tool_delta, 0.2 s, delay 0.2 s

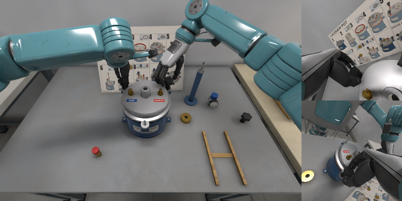R 67 339 385, -1 100 0, -82 -1 -58, 43, tips 15 18 125, 21 76 125, 4 76 126. L -101 338 388, 1 100 0, 43 0 -90, 44, tips 15 -17 124, 21 -76 125, 4 -76 125. Base. Head 0 50. Camera 1282, 0 77 64, 100 0 0

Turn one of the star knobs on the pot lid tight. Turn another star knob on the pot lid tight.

R501499500501500505490t500505500i501496500m500494500 L500500500500500505490t500495500i500505500m500505500 B500500500
